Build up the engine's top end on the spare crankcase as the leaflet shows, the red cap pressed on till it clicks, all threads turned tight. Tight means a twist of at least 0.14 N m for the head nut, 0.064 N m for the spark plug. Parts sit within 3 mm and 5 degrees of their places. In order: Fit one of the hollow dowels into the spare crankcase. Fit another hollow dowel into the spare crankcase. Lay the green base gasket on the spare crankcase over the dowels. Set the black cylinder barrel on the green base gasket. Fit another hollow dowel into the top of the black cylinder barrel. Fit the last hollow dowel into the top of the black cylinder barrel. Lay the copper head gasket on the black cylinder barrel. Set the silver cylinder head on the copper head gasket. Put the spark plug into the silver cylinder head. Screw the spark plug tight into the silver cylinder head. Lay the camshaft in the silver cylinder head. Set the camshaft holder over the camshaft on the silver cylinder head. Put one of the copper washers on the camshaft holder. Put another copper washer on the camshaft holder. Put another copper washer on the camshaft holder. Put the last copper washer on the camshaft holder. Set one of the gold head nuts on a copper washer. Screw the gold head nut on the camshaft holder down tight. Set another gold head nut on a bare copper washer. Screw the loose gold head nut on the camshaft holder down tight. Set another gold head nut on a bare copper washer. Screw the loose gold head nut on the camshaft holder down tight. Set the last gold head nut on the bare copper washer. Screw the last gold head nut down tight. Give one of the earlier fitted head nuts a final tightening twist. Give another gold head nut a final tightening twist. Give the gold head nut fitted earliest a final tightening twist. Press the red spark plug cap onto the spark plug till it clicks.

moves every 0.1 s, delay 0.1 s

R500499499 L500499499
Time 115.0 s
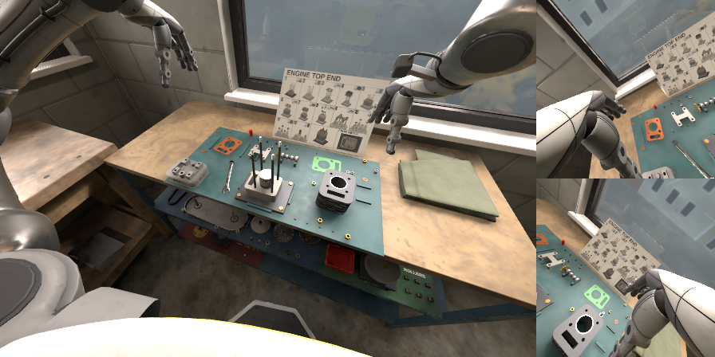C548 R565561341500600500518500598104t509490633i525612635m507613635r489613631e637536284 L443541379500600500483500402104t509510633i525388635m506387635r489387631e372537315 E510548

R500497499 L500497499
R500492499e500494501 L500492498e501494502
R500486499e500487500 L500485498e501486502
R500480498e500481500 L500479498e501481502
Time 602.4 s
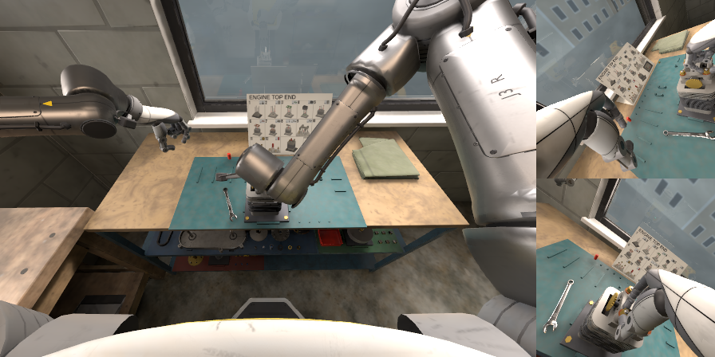C550 R492616342500600503513497599002t517537623i519563624m507547574r489544566e556511331 L427594364500600500442500419013t516470623i518428624m507453580r489456571e355524278 E500550

R500499499501521500500t501512496i502489495m500500497r500501497
R500499499500522500500t501513495i502488494m500500497r500501497e480502499
R500499499500522500500t501515495i502487493m500500497r500501497
R500499499500522499500t502515495m500500497
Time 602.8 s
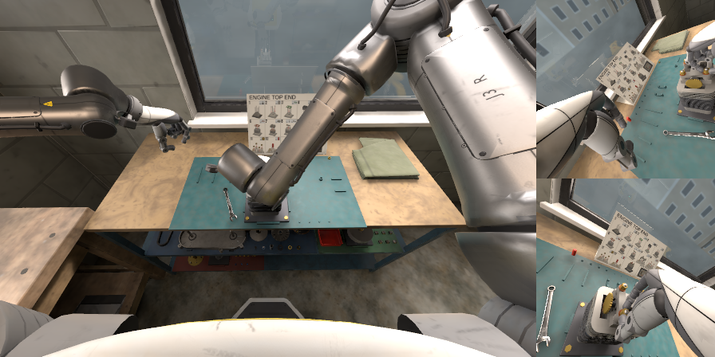C550 R492616342501600503542497590002t517537623i519563625m507547570r489545562e549512331 L428594364500600500442500419013t516470623i518428624m507453580r489456571e355524279 E500550

R500499499500522499500t502515495m500501498r500501498
R500499499500522500500t502515494m500501498r500501499
R501500498500520500500t502515494
R501499498500513500500t502515494r500501500e490502499
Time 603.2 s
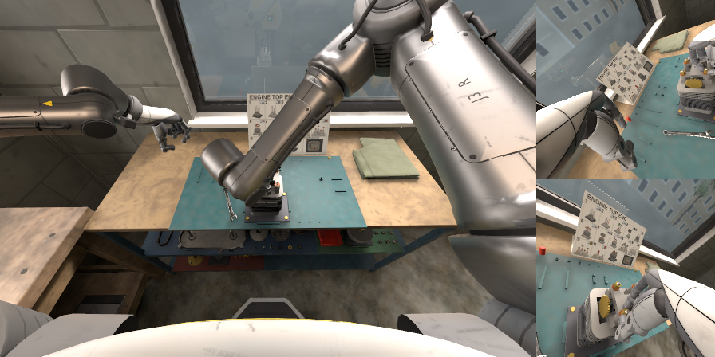C550 R492616342502600503568497573002t517537623i519563624m507548568r489546560e543514331 L428594364500600500442500419013t516470623i518428624m507453580r489456571e356524278 E500550

R501499498t501511496i502490495
Rt500504499i500497499
Rt500499500i500501500r500499500
hold
Rt500498500i500501500
Rt500498500
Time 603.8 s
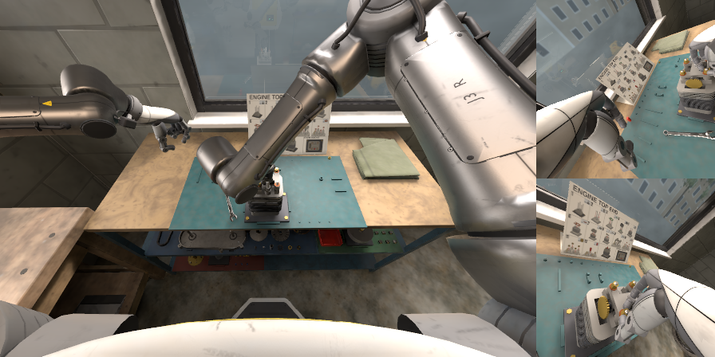C550 R492616342502600502571497570005t517535623i518565625m507548568r489546560e542513331 L428594364500600500442500419013t516470623i518428624m507453580r489456571e356524278 E500550

Rt500496500i500502500
Rt499495500i499506499m500499504r500499503
Rt499497499i499506498m500499506r500499506
Rt500499499i500503499m500500508r500498508
Rm500500507r500499506
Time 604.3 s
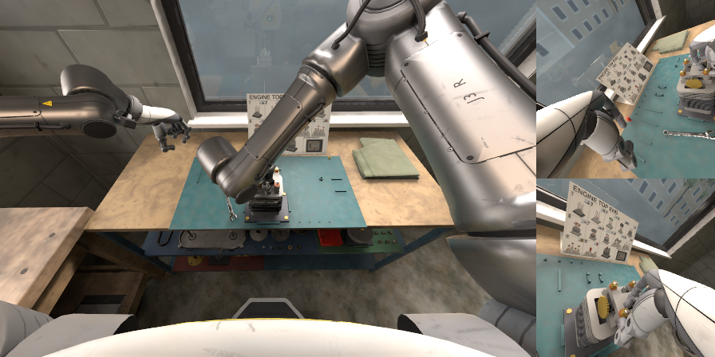C550 R492616342502600502571497570011t516531623i518570623m507547572r489545564e542513331 L428594364500600500442500419013t516470623i518428624m507453580r489456571e356524278 E500550

Rt500501500m500500506r500499505
Ri500499500m500499504
Rr500500502
hold
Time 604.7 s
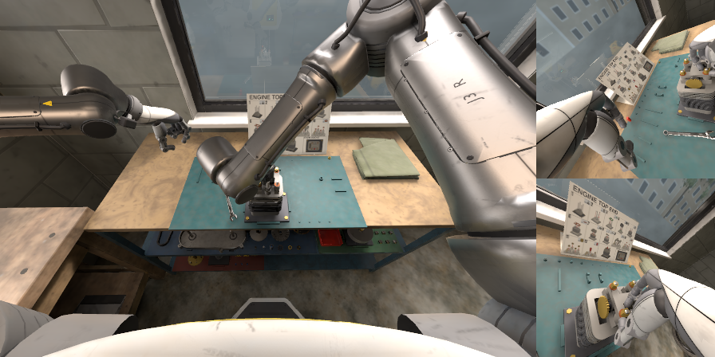C550 R492616342502600502571497570010t517532622i518570624m507547579r489543571e542513331 L428594364500600500442500419013t516470623i518428624m507453580r489456571e356524278 E500550

R501499499500497500500m500500501
R501499499500486500500
R502499499500473500500
R503500499501467500500
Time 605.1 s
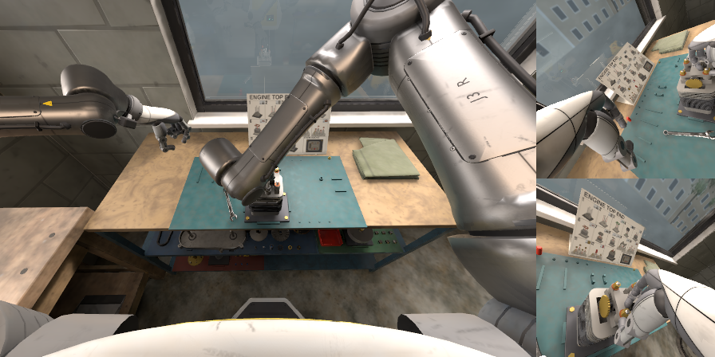C550 R492616342502600503556497583010t517532622i518569624m507547580r489544571e546512331 L428594364500600500442500419013t516470623i518428624m507453580r489456571e356524278 E500550

R502500499501465501500e525496501
R501499499500465501500
R501499499500467500500t500502500i500499500
R502500498500479500500t501505500i500495500
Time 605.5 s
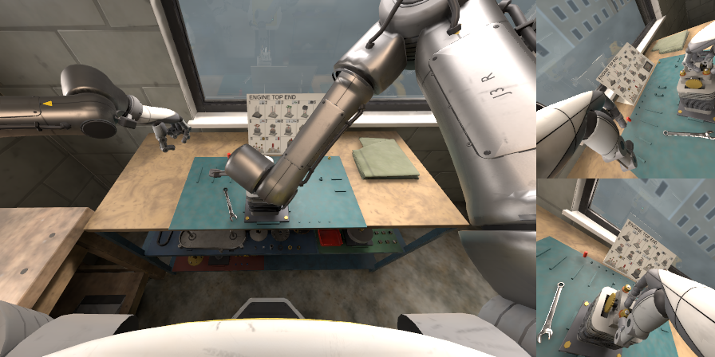C550 R492616343501600504509496599009t517532622i518569624m507547580r489544571e556511331 L428594364500600500442500419013t516470623i518428624m507453580r489456571e355524279 E500550

R502500498500492501500t501505500
Rt501505500i501495500
R500499499t500502500i500495500
Rt500500499i501495500
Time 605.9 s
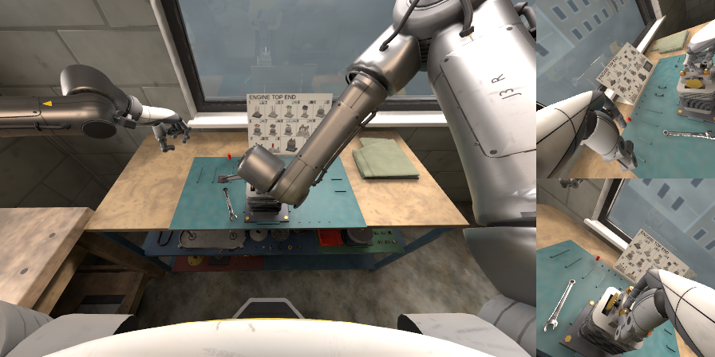C550 R492616342500600504502496600002t517537623i519564624m507547580r489544571e559512331 L428594364500600500442500419013t516470623i518428624m507453580r489456571e355524278 E500550

Ri500498500
Rt501506498i501496498m500500499
Rt501511497i501493496m500500497r500500497
Rt502515496i502490494m500500496
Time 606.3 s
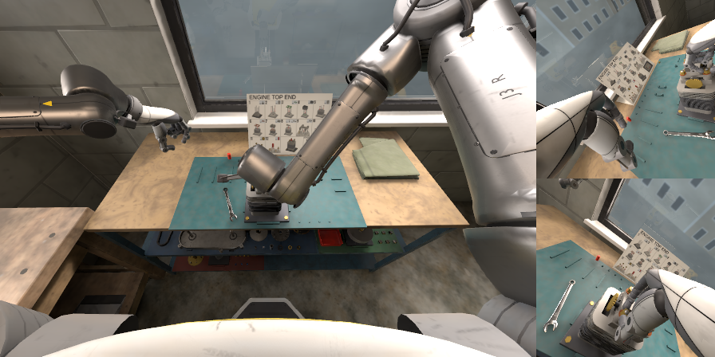C550 R492616342500600504502496600002t517536622i519563624m507547579r489544570e559512331 L428594364500600500442500419013t516470623i518428624m507453580r489456571e355524278 E500550

R501499499500502500500t501514495r500500497
R502501499500510500500t501511496m499500497r500500497
R502503499499520500500t501511496i501492497m499500497r500500497e479502500
R501505499499525500500t501511497m500500497r500500497
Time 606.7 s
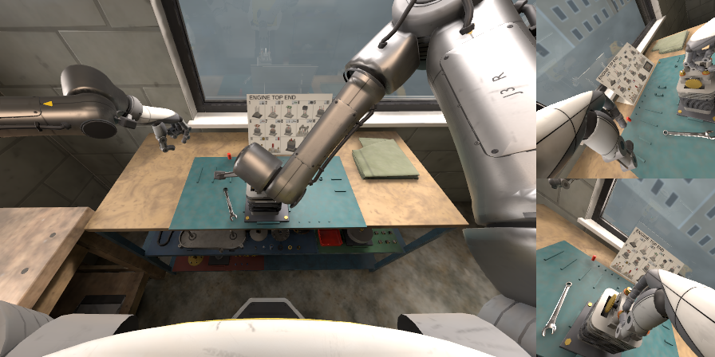C550 R492614343500600504517496598000t518538621i520559620m507548576r489544566e555510332 L427594364500600500442500419014t516470623i518428624m507453580r489456571e355524279 E500550

R500507499500526499500t501512496m500500497r500501497
R500507499500527499500t501512496m500500497r500501497
R500507499499527500500t501513496m499500497r500501497e476508500
R500507499499527500500t501513496m499500497
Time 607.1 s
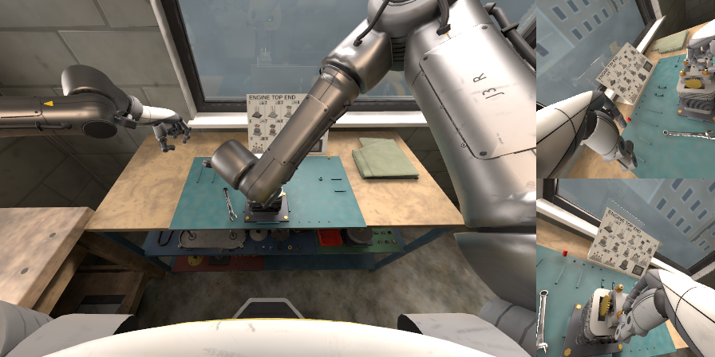C550 R492614343501600503552497585000t518537622i520559620m507549574r489545562e547511331 L427594364500600500442500419014t516470623i518428624m507453580r489456571e355524279 E500550

R500506499500525499500t501513496m499500497r500501498
R500506499500516499500t501513496
Rt501513496m500500497r500501499
Rt501509497i500498500m500499500r500500502
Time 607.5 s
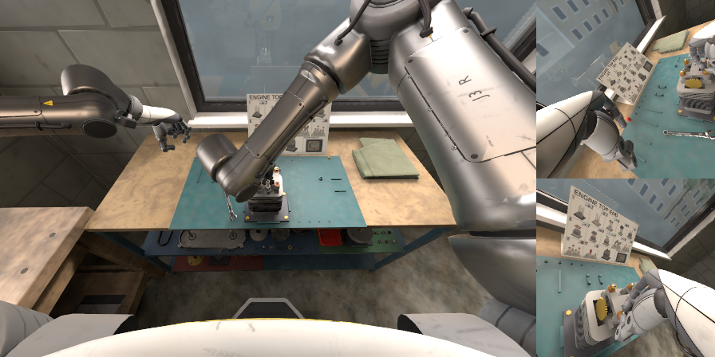C550 R492614343502600503571496571001t517537622i520558620m507550572r489546561e542512331 L428593364500600500442500419014t516470623i518428624m507453580r489456571e356524279 E500550

Rt500501499i499505502m499498504r500499506
Rt499496500i498510503m499499505
Rt499495500i497511504m499498507r500499506
R501505499i497513505r500499506
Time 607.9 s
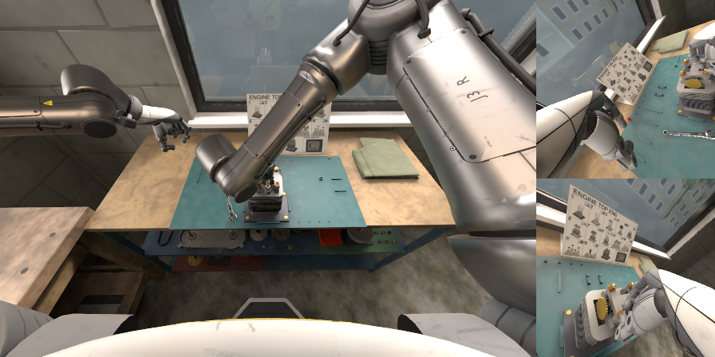C550 R492615343503600503571496571003t517535622i520561619m507548577r489545567e542512331 L428593364500600500442500419014t516470623i518428624m507453580r489456571e356524279 E500550

Ri497511505
Ri497511506
Ri497512506
Ri497513507
Ri497515507
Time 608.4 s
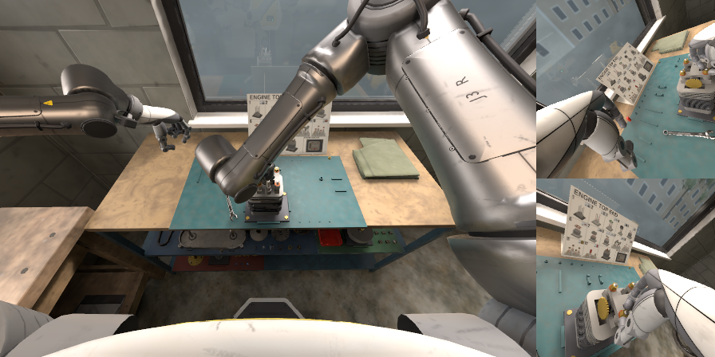C550 R492615343503600503571496571007t517532622i519564619m507547580r489544571e542512331 L428593364500600500442500419013t516470623i518428624m507453580r489456571e356524279 E500550

Ri496516508
Ri500501500
R501498499i501494498
R500493499i501492497
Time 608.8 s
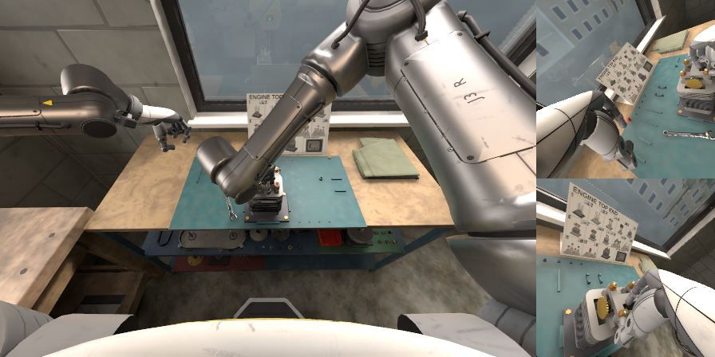C550 R492616342503600503571496571012t517532622i517574625m506547580r489544571e542513331 L428593364500600500442500419013t516470623i518428624m507453580r489456571e355524279 E500550

R500486499
R501482499
R502483499
R502489498i500499500
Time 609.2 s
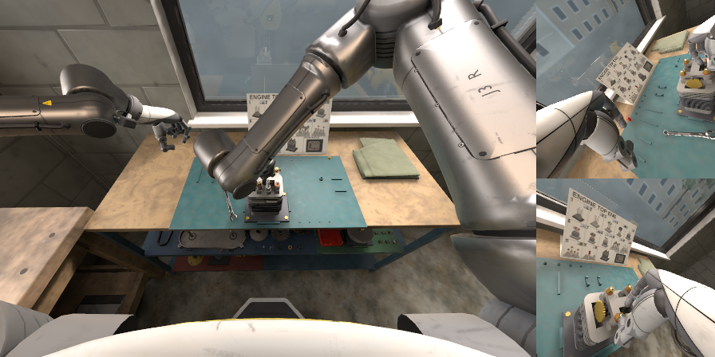C550 R492609342503600503571496571010t517532622i518571624m507547580r489544571e544509329 L428593364500600500442500419013t516470623i518428624m507453580r489456571e356524278 E500550

hold
R501499499
hold
R501500499500497500500
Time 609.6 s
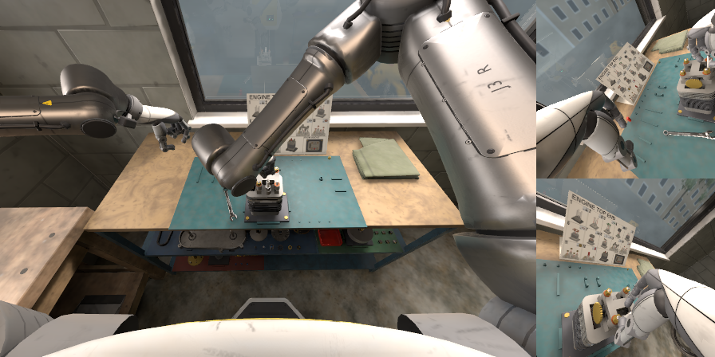C550 R492608342503600503571496571010t517532622i518570624m507547580r489544571e544508329 L428593364500600500442500419013t516470623i518428624m507453580r489456571e356524278 E500550

R501502499500482500500
R502505499500465500500e523500503
R503506499500456501500e533502504
R502506499500454501500e540505504
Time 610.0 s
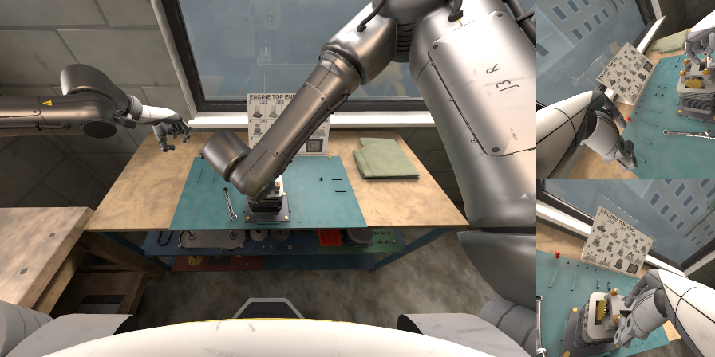C550 R492611343502600503536496593010t517532622i518570624m507547580r489544571e552508330 L428594364500600500442500419013t516470623i518428624m507453580r489456571e356524279 E500550

R502506499500454501500e545509503
R502507499500454501500e550512502
R501506499500454501500e551512500
R501507499499454501500e549512497
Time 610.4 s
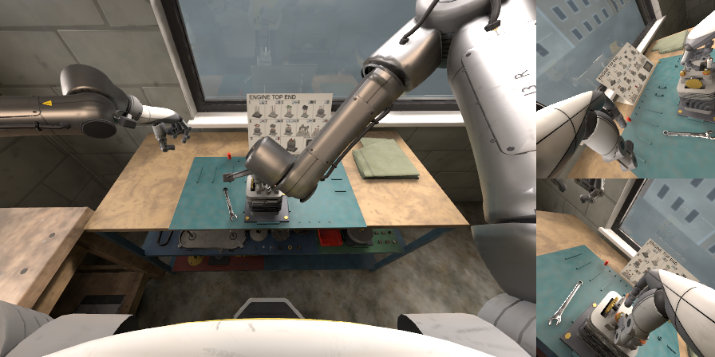C550 R491614343500600504470497595010t517532622i518570624m507547580r489544571e570511330 L428594364500600500442500419013t516470623i518428624m507453580r489456571e355524278 E500550

R502507499499454501500e546512495
R503506499500458501500e537509494
R502503499500476502500
R501500499499495502500t500501500i500498500
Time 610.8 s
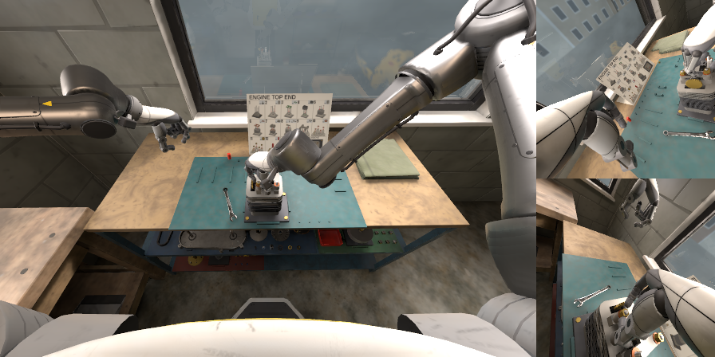C550 R491616342498600503425497566010t517532622i518570624m507547580r489544571e583514328 L427593364500600500442500419013t516470623i518428624m507453580r489456571e355524278 E500550

Rt501504500i501495500
Ri501495500
Rt501504501i501494500
Rt500499500i500494500
